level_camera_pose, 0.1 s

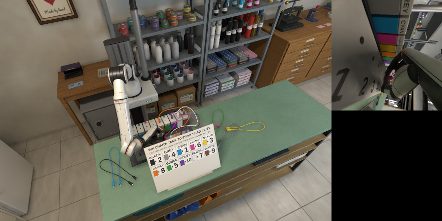R -69 1040 711, 83 55 4, 1 -9 100, 0, tips 24 53 154, 26 80 158, 9 64 88, -15 62 79, -32 60 72. Base. Camera 1960, -5 73 69, 100 7 0
R483760428583555504501491600000t500500500i500500500m500500500r500500500l500500500 B500500500

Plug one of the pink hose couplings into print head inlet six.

R483761428583555504501492600000t506523487i506475483l501500500
